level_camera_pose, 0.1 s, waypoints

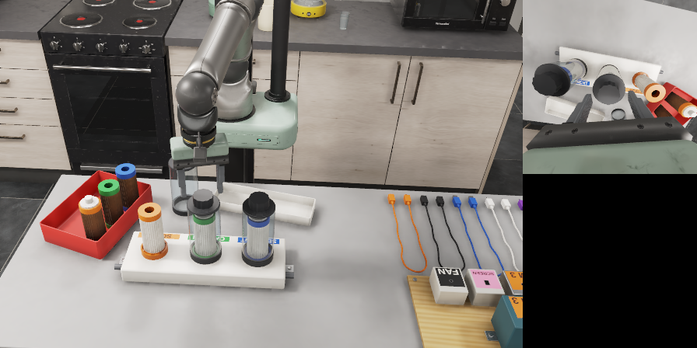R -109 680 871, 0 100 0, -98 0 -22, 66. Base. Camera 911, 1 59 81, 100 -2 0
R473670468500600500402500478066 B500500500

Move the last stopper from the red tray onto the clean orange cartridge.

R465669470500600500410500457066 B500499500
